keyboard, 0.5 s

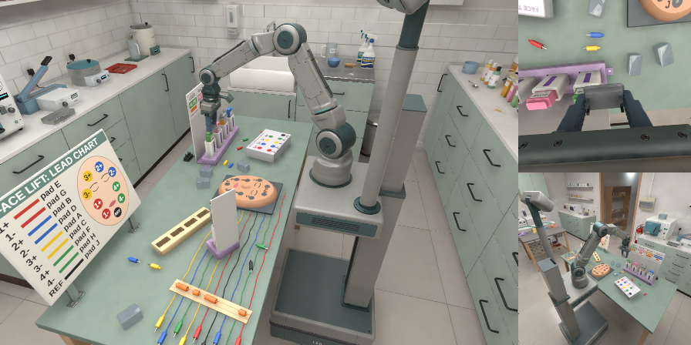R -215 617 1224, -8 100 2, -27 -1 -96, 49. Base. Camera 831, -1 58 81, 100 1 0

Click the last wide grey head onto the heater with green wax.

> a20 f20 w39 x10
